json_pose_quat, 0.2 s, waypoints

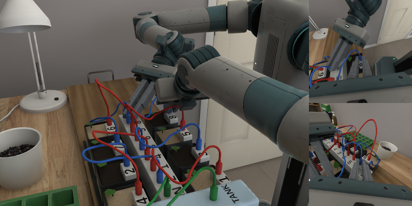R 540 197 136, 50 72 -49, 82 -57 0, 12. L 434 167 138, 15 -70 -70, -98 -20 0, 12. Base. Camera 499 879 520, -3 -89 -46, -100 3 -1
{"right": {"position": [0.540, 0.197, 0.136], "rotation": [0.234, -0.763, -0.402, -0.449], "gripper": 0.012}, "left": {"position": [0.434, 0.167, 0.138], "rotation": [0.244, 0.714, -0.583, 0.301], "gripper": 0.012}, "base": [0.000, 0.000, 0.000]}

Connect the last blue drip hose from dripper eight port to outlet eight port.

{"right": {"position": [0.541, 0.197, 0.131], "rotation": [0.233, -0.766, -0.403, -0.443], "gripper": 0.000}, "left": {"position": [0.434, 0.167, 0.133], "rotation": [0.242, 0.716, -0.584, 0.297], "gripper": 0.000}}
